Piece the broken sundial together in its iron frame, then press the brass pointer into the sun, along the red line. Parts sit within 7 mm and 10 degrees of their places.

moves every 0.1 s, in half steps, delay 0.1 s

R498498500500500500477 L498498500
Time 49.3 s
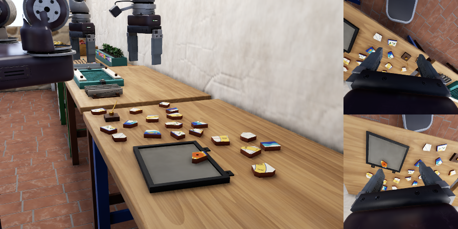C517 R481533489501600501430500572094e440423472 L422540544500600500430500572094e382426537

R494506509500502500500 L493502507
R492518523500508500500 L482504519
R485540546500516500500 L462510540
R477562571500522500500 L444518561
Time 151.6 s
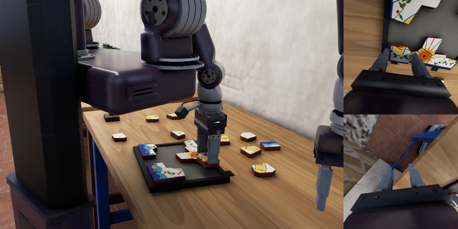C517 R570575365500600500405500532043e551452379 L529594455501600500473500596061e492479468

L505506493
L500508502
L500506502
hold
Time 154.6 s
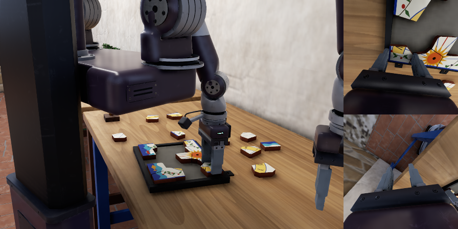C517 R569575365500600500405500532043e552452379 L530601455500600500474500597061e494485467

L498498502500500500503
hold
hold
hold
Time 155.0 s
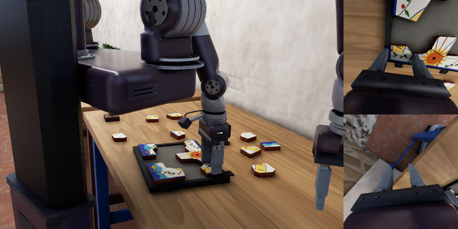C517 R569575365500600500405500532043e552452379 L530601455500600500474500597064e494485467

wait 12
R499502518500506500528 L498488500
R498504542500516500500 L497478504
R498508577500532500500 L491482517
R497512605500544500500 L481490535
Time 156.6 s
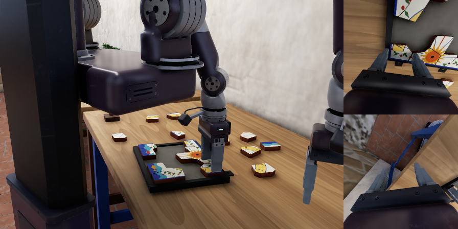C517 R570577376500600500412500547071e554452384 L528598457501600500474500597064e493482468

R498516624500550500500 L467490561
R499516628500552500500 L452482585
R497518628500554500500 L444470597
R499516626500556500500 L437462600
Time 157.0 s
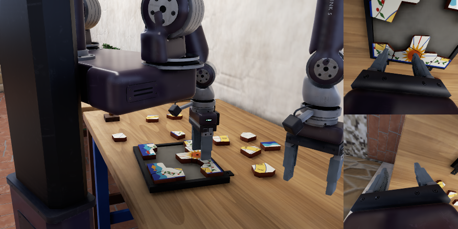C517 R569581399500600499432500573071e563454402 L521594472501600500474501597064e490474477

R501514626502556498500 L433460600
R501512626502554498500 L431460599
R503512629502554500500 L429460599502500502500
R505514629502554500500e493518606 L429460597
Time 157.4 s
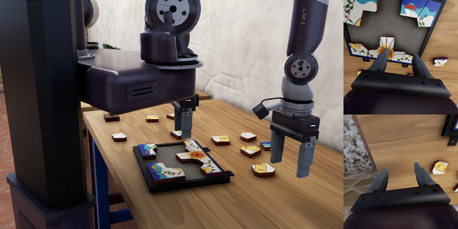C517 R569585426500600499465501594071e561458426 L507586493501600499474501597064e482464491

R505516629502554498500 L428460595
R503516629502554498500e482520600 L427460590e441462554
R503514629502554500500 L428464582
R503514631502556500500 L436468572
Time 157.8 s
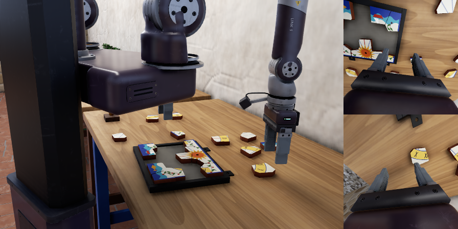C517 R569589452500600500503500600071e561463448 L493578512501600499474501597064e470456503

R506514633500556498500 L454476553
R509516632500554498500 L470486531
R506516633500554498500 L485492516
R501518630502554498500
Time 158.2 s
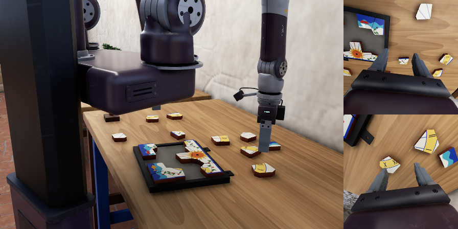C517 R570593480500600500542500591071e555469467 L486575520500600500474500597064e465452506

R501518630502554498500
R501518630502556500500
R501518630504556501500
R501518628504554499500
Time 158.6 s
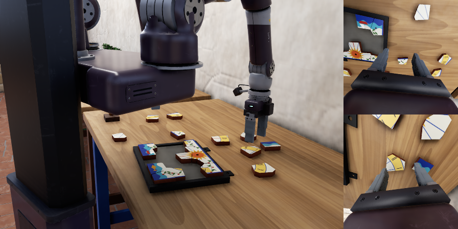C517 R570597507500600500574500567071e549479480 L486575520500600500474500597064e465452506

R503516618502548498500
R501514604502544498500
R501510573502532498500
R500506545502520498500
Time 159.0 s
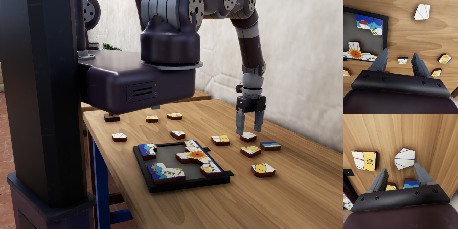C517 R570600528500600500591500542071e544493487 L486575520500600500474500597064e465452506

R500510520
R501516504
R500516500502500500500
R500512500e489542480
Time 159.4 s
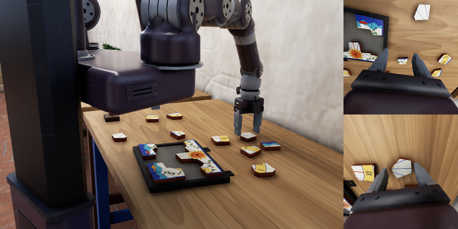C517 R570603531500600501592499539071e543499487 L486575520500600500474500597064e465452506

R500508498
hold
hold
hold
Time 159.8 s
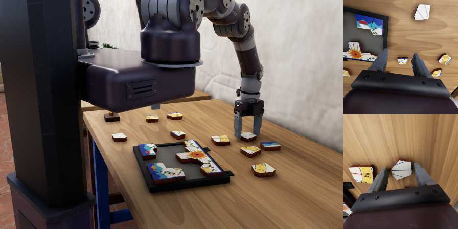C517 R570604531500600501592499539071e542503485 L486575520500600500474500597064e466452507

hold
hold
hold
R499498496 L499498496
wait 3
R498500498
R499502496500502500500
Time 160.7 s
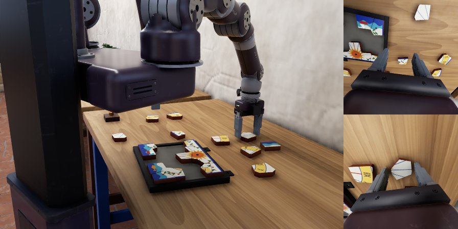C517 R570604531500600501592499539071e542503485 L486575520500600500474500597064e466452507

hold
hold
hold
R500498500500500500470
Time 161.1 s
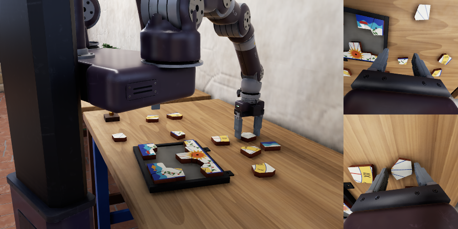C517 R570605530500600501593499538071e542503485 L486575520500600500474500597064e466452507

hold
R498498498
hold
hold
hold
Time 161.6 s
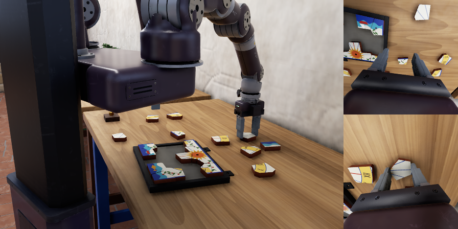C517 R570605530500600501593499538054e542503485 L486575520500600500474500597064e466452507

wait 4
R498480498 L498498498500500500505
R498464498500498500500
R493458493500486500500
R485464483500468500500
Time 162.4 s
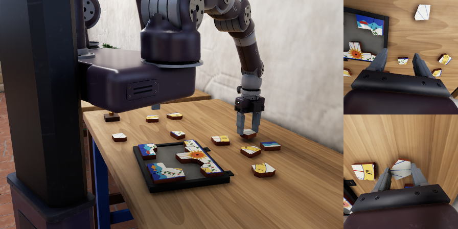C517 R570600530500600501591499541054e542497484 L486575520500600500474500597069e466452507

R475476469500440500500
R467490457500418500500
R462498450500404500500
R458498450498400500500
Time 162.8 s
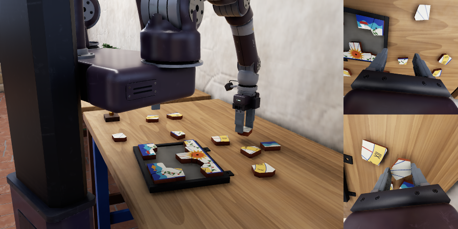C517 R563597521501600502549498587054e540487482 L486575520500600500474500597069e466452507

R458496450498398500500
R458496450498398502500 L502502500
R459498448498398502500 L513520506
R459498448498398500500 L528542515500502500500
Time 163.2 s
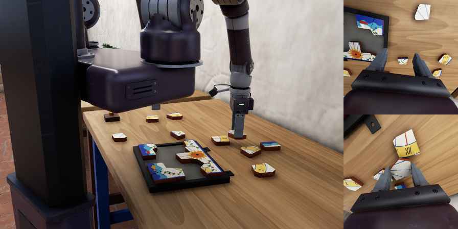C517 R555597512501600501486499599054e537480480 L487577520500600500474500597069e467454507

R459498448500396500500 L552568530500504500500
R455498447500396500500 L572584542500506498500
R447492435498398500500 L580586543500506498500
R437484423498398500500 L572576540
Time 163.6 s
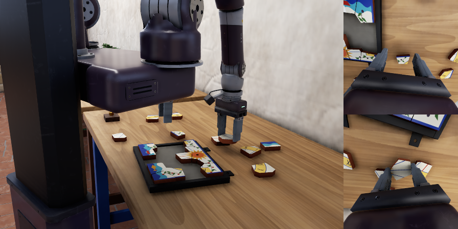C517 R546596500501600502423500563054e533474477 L500593528499600499477501597069e479471515

R432486416498396502500 L552554530502504498500
R432492416498398502500e470482474 L531534518e517528509
R440496426498398500500e481494484 L515524507e511530506
R452498440500398500500 L506522501
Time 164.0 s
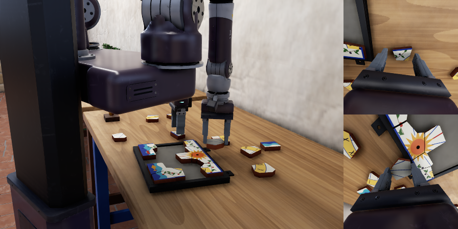C517 R533595484501600501400501494054e527469473 L508602532499600500479500598069e485481518

R458498450500398500500 L502516500500500498500
R458500450498398500500 L500514500
R457498447498398500500e465500459 L498506500
R457498445500400500500
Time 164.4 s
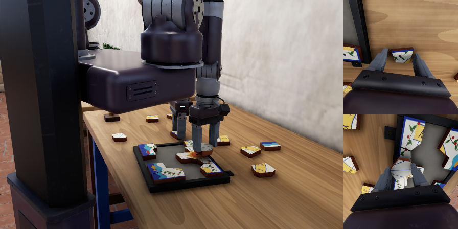C517 R524595474500600501431501428054e520469465 L508605532500600500479500598069e485484518

R462500450500406500500
R469500460500418500500
R477498469500442500500
R486500479500464500500
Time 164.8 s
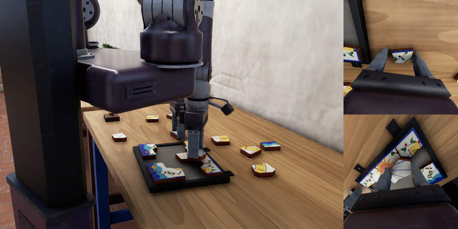C517 R518595465500600501482502402054e514469456 L508605533500600500479500598069e485484518

R492504490
R495508495498494500500
R498508500
R498506500
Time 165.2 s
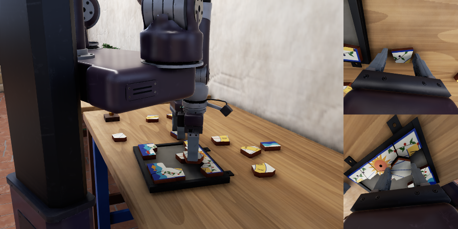C517 R517597464500600500490500401054e513470455 L508605533500600500479500598069e485484518

R498502498
R498500498 L498500498
hold
hold
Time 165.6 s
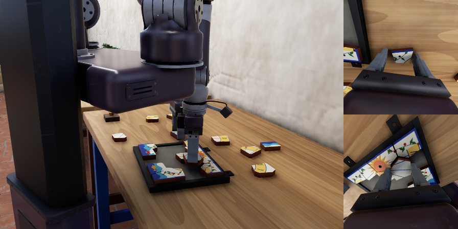C517 R517597464500600501490501401054e514471456 L508606532500600500479500598069e485484518

hold
R500500500e501502506
R500504500e504504513
R500506500e505506515 L498496500
R500508500e504508513
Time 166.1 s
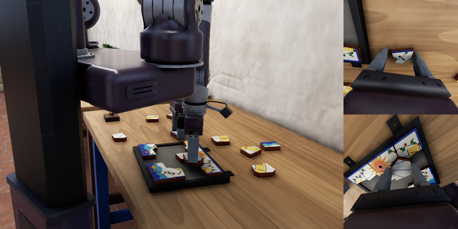C517 R517598464500600500490500401054e514472458 L508606532500600500479500598069e485484518

R498510498e502510511 L498496500
R498510498e504510513
R498510500e505510515 L500496500
R498508500e506510513
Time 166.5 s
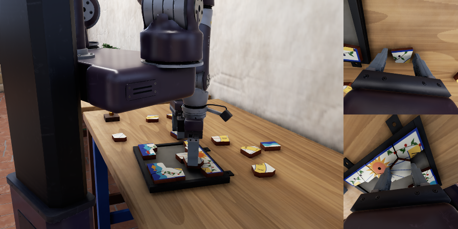C517 R517600464500600501490501401054e515474460 L508605533500600500479500598069e485484518

R502504500e505506507
Re505502505
hold
hold
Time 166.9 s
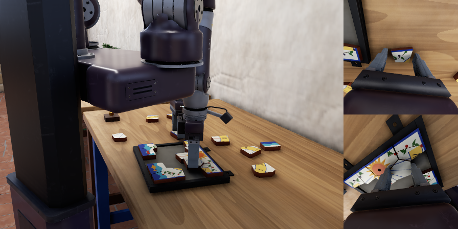C517 R517601465500600501490501401054e516474462 L508605533500600500479500598069e485483518

hold
R500500500502500500510 L498498500500500500470
R500500500502500500503
R498498498500500500500
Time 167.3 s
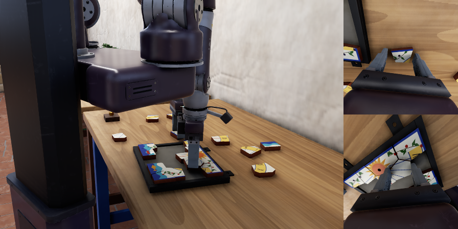C517 R517601465500600501490501401063e516475462 L508605533500600500479500598052e485483518

hold
L498498498
hold
hold
hold
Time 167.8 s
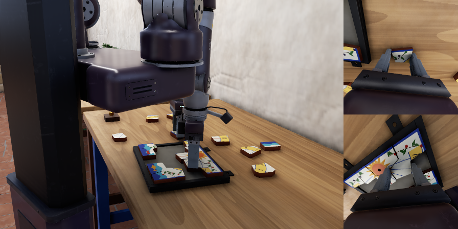C517 R517601465500600501489501401057e516475461 L508605533500600500479500598052e485483518

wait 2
R498486500500500500515 L498482500
R502476502500502500500 L498464498500502498500
R513480508500508500500 L496458489500514500500
R531492520500516500500 L490462478500530500500
